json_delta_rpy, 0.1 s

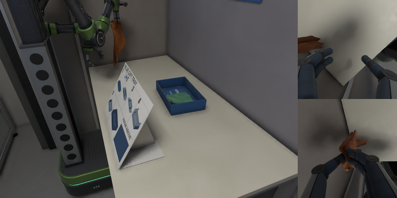R 383 277 372, 6 37 -93, -15 -92 -37, 0, tips 0 -11 146, 12 5 147, -12 5 148. L 189 205 112, 37 4 -93, -78 -52 -34, 66, tips 0 42 146, 12 -41 146, -12 -41 147. Base. Camera 156 -1223 625, 24 81 -53, 95 -30 -4

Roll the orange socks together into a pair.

{"left": {"grip": 0.53}}
